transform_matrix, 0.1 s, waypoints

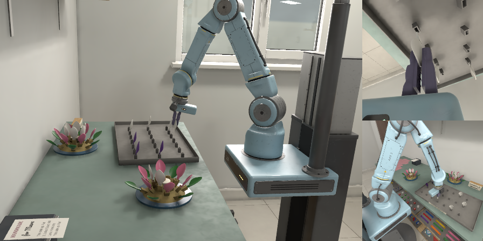R 380 -213 95, 16 -4 -99, 97 -16 17, 3. Base. Camera 580 1236 508, -15 -95 -27, -99 14 4
matrix: 0.168 0.972 0.162 0.380 0.986 -0.163 -0.040 -0.213 -0.012 0.166 -0.986 0.095; gripper: 0.003
base: 0.000 0.000 0.000

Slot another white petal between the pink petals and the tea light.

matrix: 0.177 0.972 0.153 0.384 0.984 -0.173 -0.039 -0.183 -0.011 0.158 -0.987 0.105; gripper: 0.000
base: 0.000 0.001 0.000
